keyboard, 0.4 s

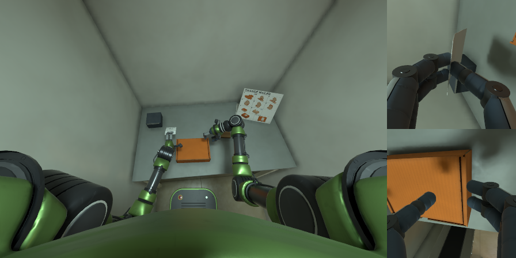R 112 812 393, -31 95 -1, 95 31 4, 39, tips 0 -29 145, 12 27 147, -12 27 147. L -163 808 420, -7 31 95, 2 95 -31, 0, tips 0 4 145, 12 -7 147, -12 -7 146. Base. Head 0 60. Camera 1744, 0 87 50, 100 0 0

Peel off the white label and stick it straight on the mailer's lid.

L> d82 r4 s53 k2 e1
